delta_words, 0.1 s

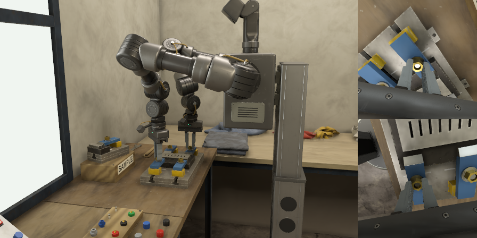R 48 444 1496, -1 100 0, -98 -1 19, 18. L -93 444 1345, -1 100 0, -43 -1 90, 18. Base. Camera 542, 0 21 98, 100 1 0

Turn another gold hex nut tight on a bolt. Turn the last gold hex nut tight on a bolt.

R right 1 tipaway 0 open 12 L right 1 tipaway 0 open 12 B500500500
